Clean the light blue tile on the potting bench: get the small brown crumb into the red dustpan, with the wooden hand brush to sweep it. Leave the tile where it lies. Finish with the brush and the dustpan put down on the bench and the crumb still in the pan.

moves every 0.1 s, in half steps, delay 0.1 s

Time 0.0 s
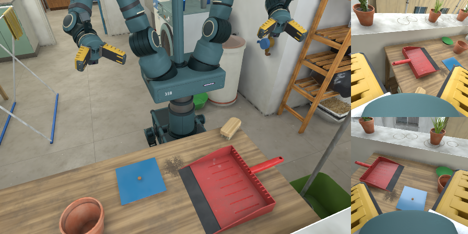C539 R447567394556531423424483437087e435502498 L585566430482531406402493516087e571502541

hold
R511508502501496504500
R528518506502488508500
R545530508503480512500
R560542511502472516500
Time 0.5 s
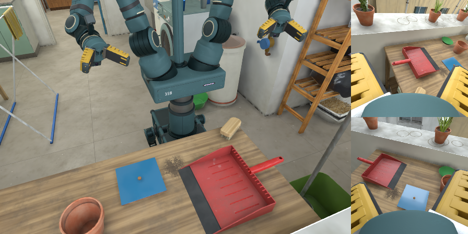C539 R451570395560534427429481433087e434502497 L585566430482531406402493516087e571502541

R568548511503468520500
R571548512504470519500
R569546515504470519500
R569548515504468519500
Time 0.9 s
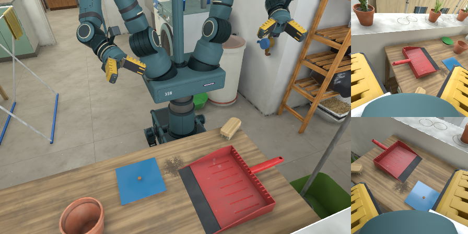C539 R466581398569545443449474418087e433502490 L585566430482531406402493516087e571502541

R571548512504468519500
R568546511502468518497
R569546513502468518500
R569546513504470519500
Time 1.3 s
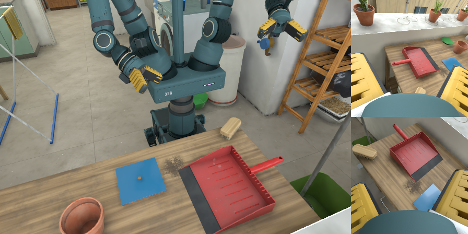C539 R482591401574556462475470408087e432503478 L585566430482531406402493516087e571502541

R569548513504470519500
R569548513503468520500
R569548515503468520500
R569546513504470519500
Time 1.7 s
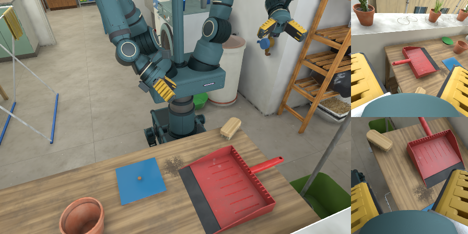C539 R497602403571568481503471404084e435506465 L585566430482531406402493516087e571502541

R569546513504470519500
R571548512503468520500
R569548513503468520497
R569548515504468519500
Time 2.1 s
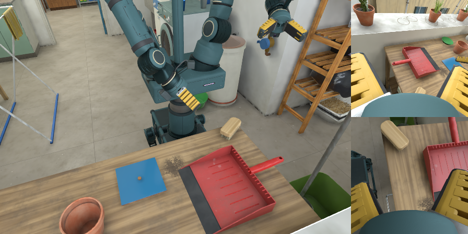C539 R512612406562578499529476408084e443510449 L585566430482531406402493516087e571502541

R569546513504470519500
R571546512503470520500
R569546513502470518500
R569548515502468518500
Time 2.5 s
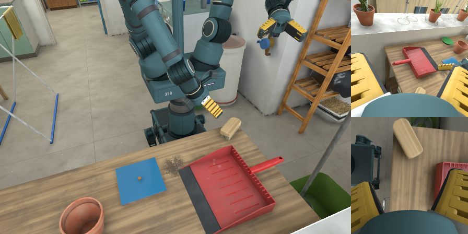C539 R528623409548586515554485417081e460515437 L585566430482531406402493516087e571502541

R567546513503470520500
R569546513503470520500
R560540511502474516500
R545532508503480514500
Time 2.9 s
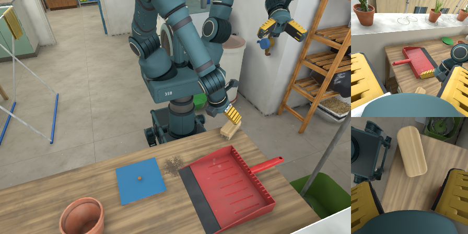C539 R543633412530592526573496432081e482522431 L585566430482531406402493516087e571502541

R526520506502486508500
hold
R502500500
hold
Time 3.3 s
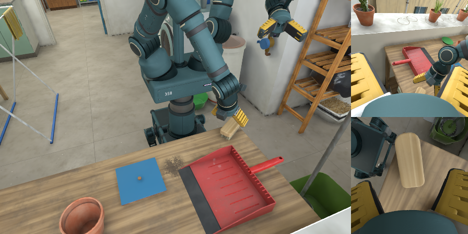C539 R548637413523593530579500438081e492527430 L585566430482531406402493516087e571502541

R500500500500500500497
R503512505
R509530510500500500495
R514546515
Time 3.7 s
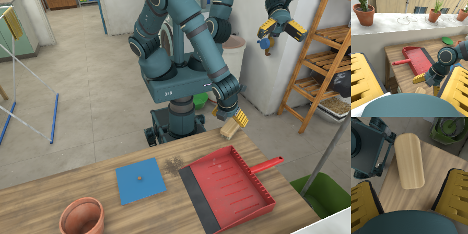C539 R548639414523593530579500438078e493528430 L585566430482531406402493516087e571502541

R516554517
R516552517
R514546517
R509532512498500500500
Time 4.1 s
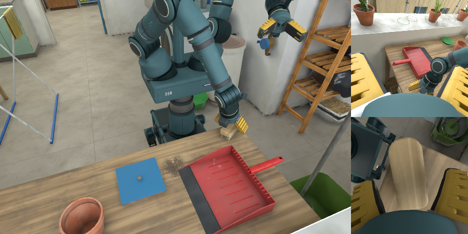C539 R552650417523593530579500438077e498534427 L585566430482531406402493516087e571502541

R503514505498500500497
hold
R500498498500500500460
R500498498500500500460
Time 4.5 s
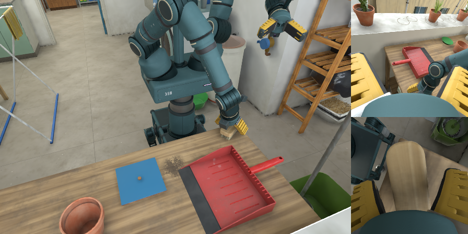C539 R553653418523593529579500438076e501537426 L585566430482531406402493516087e571502541

R500500500500500500460
R500500500500500500460
R500500500500500500490
R500500500500500500490
R500500500500500500490
hold
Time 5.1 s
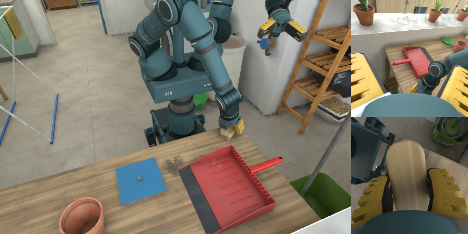C539 R553653418523593529579500438047e500537426 L585566430482531406402493517087e571502541

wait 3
R488480493500508500500 L499516486503508495500
R472456486498518500500 L497536468508516492493
R455438475496526501500 L495554450514522489500
R446432469496532501500 L493564442517526484489
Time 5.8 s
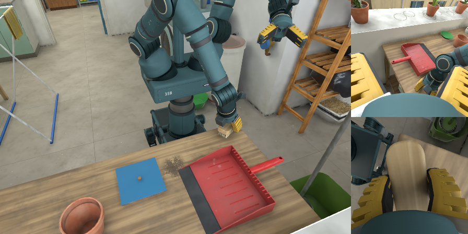C539 R547644415526593524570499429047e494529429 L585573423474537411404497527087e577503531

R441446468498534500500 L493568442516528482500
R439464467496536501500 L493568442517528484487
R437480465496538501500 L494570438519530483500
R439490467496536501500 L494566440519528483495
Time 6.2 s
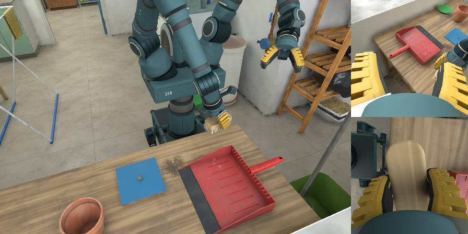C539 R535636409531594515552497414047e485521433 L583586412463550422411504545072e586506515

R437496465496536501500 L492568438518528481500
R437498465496536501500 L492568440516530482495
R439500467496536501500 L494568440517528484500
R437500465494538501500 L494570440517528484494
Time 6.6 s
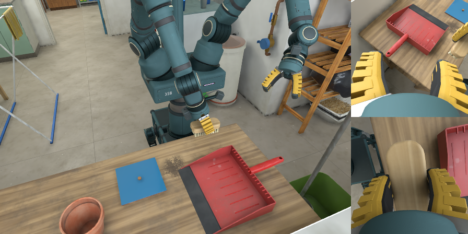C539 R521635401533594504526495404047e476518434 L582601398455565439424508565065e592513494

R437500465495538503500 L492570438516530482500
R437498465496536501500 L494568440518530481494
R439498467496536501500 L494568440518528481500
R439500467496536501500 L492566440517526484495
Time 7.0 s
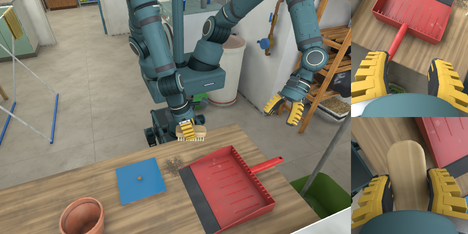C539 R507635394532594491497491400047e469517435 L581617385453579460442506581055e589525472

R439500467494536501500 L494566440517528484500
R437500465494538501500 L495568442517528484496
R437500465496538501500 L493556452513522485500
R437502467496538501500 L494540466508516490500
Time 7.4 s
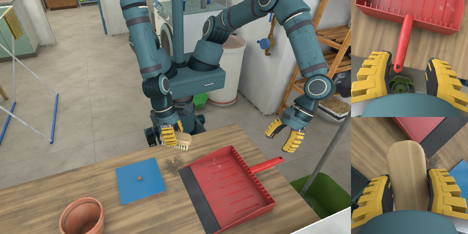C539 R494635386527594479470488406047e464516436 L579631372456588480461501592049e582541452

R439504469494536501500 L498518484503508495500
R437506467495536503500 L501506494501504498500
R437510465496536501500
R437514465496536501500
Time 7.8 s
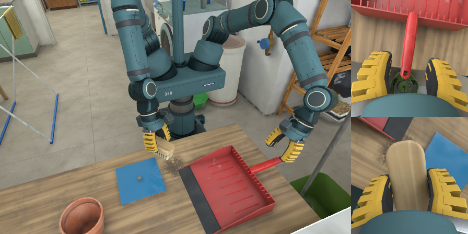C539 R480636379519593470445484418047e460517435 L579635368459590486467500594049e579548446

R437516467496536501500
R439516467494536501500
R439516467494538501500
R439516467494538501500
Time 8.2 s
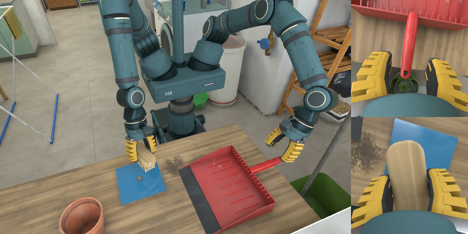C539 R464640371507592462422481440047e455521430 L579635368459590486466500594049e579548446

R439516467496536501500
R439516469496534501500
R451512474496528501500
R463508482496522501500
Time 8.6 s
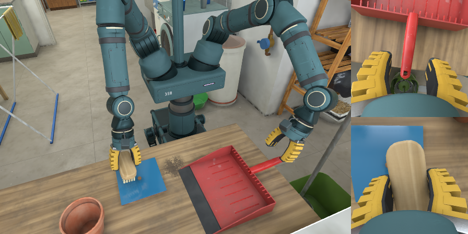C539 R452643364497591459410480460047e454525426 L579635368459590486466500594049e579548446

R482504492498512500500
hold
R500500500
hold
L498504500500500500497
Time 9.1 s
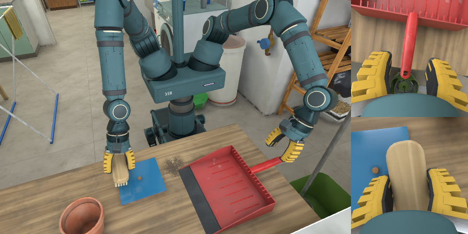C539 R449644363494591458408479468047e454526425 L579635368459590486466500594049e579548446

L491520496
L484538491
L479552488
L475556489
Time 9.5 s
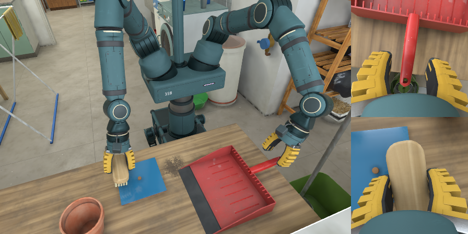C539 R449644363494591458408479467047e454526425 L576641367459590486467500594048e579551444

L477550491498498500495
L482542494
L489526496
hold
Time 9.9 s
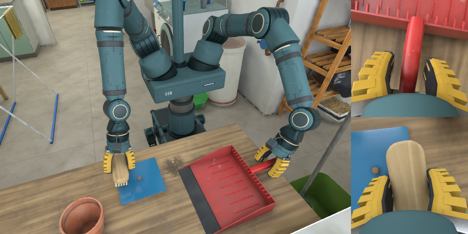C539 R449644363494591458408479467047e454526425 L571651366459590485466500594044e577558441

hold
L500500502500500500460
L500500500500500500460
L502500500500500500469
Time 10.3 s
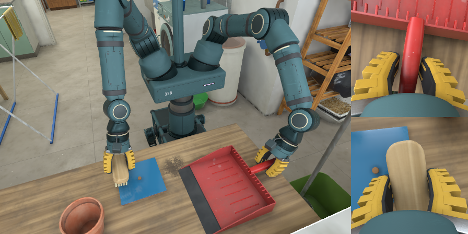C539 R449644363494591458408479467047e454526425 L571651366459590485466500594021e577559440

hold
hold
hold
hold
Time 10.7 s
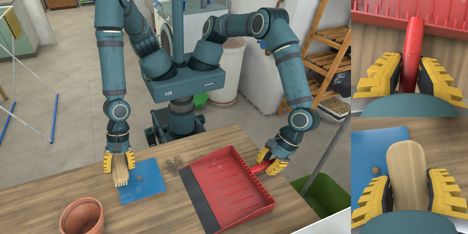C539 R449644363494591458408479467047e454526425 L571651365459590485466500594019e577559440

hold
L487500515
L473496533
L456496549
L448496559
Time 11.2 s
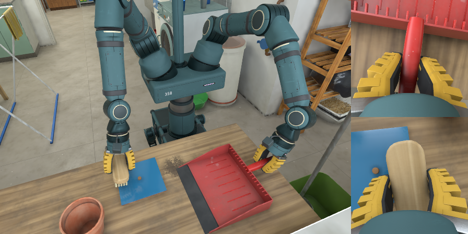C539 R449644363494591458408479467047e454526425 L569651369459590485465500594019e577555442

L447496564
L447498564
L442498561
L446498551
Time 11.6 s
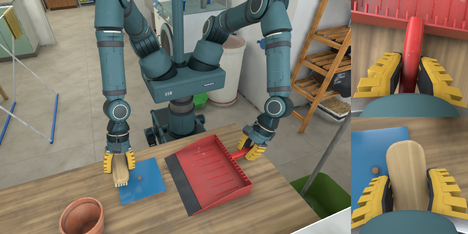C539 R449644363494591458408479467047e454526425 L557651383459590485465500594019e575544447

L454498539
L465500527
L484500510
L495500503
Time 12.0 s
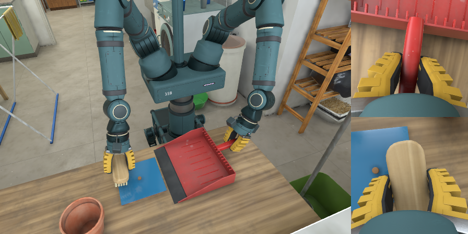C539 R449644363494591458408479467047e454526425 L546650392459590485466500594019e573539449

hold
hold
R509508502
R519518504
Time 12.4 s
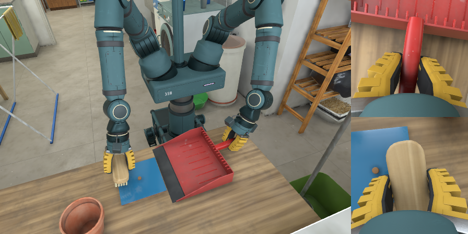C539 R450645363494591458408479467047e454527424 L546650392459590485466500594019e573539449

R524524507
R527524510500498502500
R542516515e519506492 L500498500
R556506520500500500500e533498499
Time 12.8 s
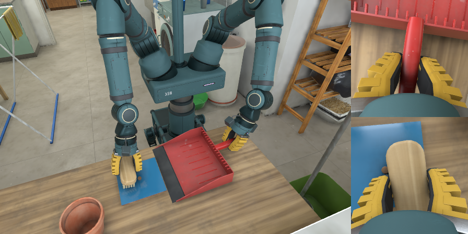C539 R457650365494591459408479466047e455529422 L546650392459590485466500594019e573539449

R565502524
R565502524
R565500524
R563500523
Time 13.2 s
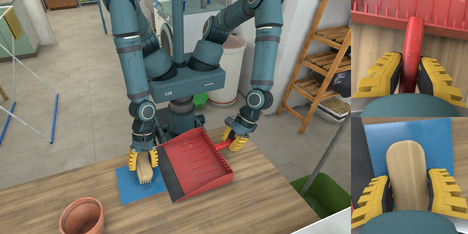C539 R469650369494591459408479467047e461528422 L546650392459590485466500594019e572539449

R554502520
R547504518
R549500517
R554496518
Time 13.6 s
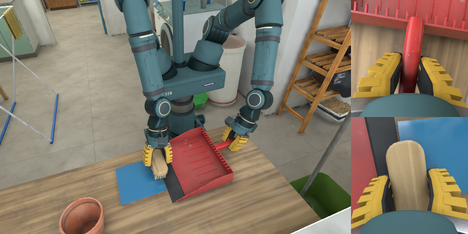C539 R482650374494591459408479467047e471528423 L546650392459590485466500594019e573539449

R554496520
R554500520e545500508
R554504518e545502508
R552502519e539502509
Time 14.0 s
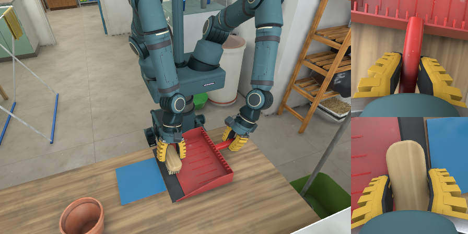C539 R493650378494591459408479467047e477527425 L546650392459590485466500594019e573539449

R543500517
R529496512
R504482501501500496500
R480466492504500491500
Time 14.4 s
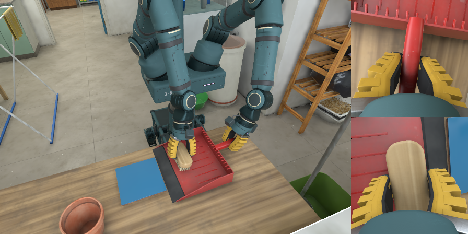C539 R500649381495591459408479467047e483526428 L546650392459590485466500594019e573539449

R460456487505500487500
R455456484505500485500
R469474489
R491492496
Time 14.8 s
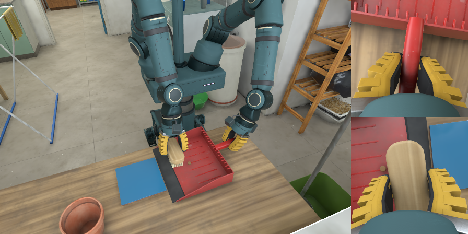C539 R492641378503592462407489466047e475520432 L546650392459590485466500594019e573539449

hold
hold
R473502492500500498500 L500504500
R445506484501498498500 L500506500
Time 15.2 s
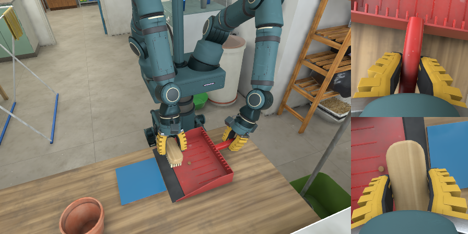C539 R492641378503592462407489466047e476520432 L546650392459590485466500594019e573539449

R418510476503498495500
R405510471501496496500 L500502500
R398510468501496496500
R394510467503496495500
